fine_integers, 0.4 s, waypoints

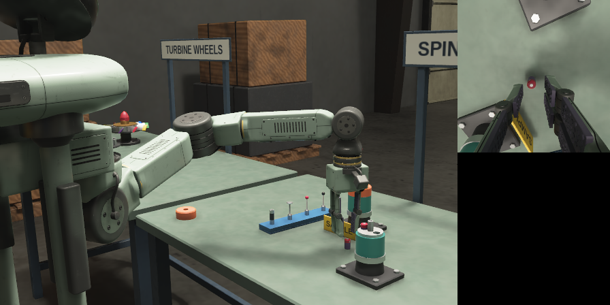R 760 -229 58, 0 1 -100, -84 54 0, 30. Base. Camera -276 -879 502, 69 69 -21, 70 -71 -3
76004,-22938,5764,-15073,27540,73,2987,0,0,0

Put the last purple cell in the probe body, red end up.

76327,-23200,3500,-15084,27530,77,2335,-15,-12,-3
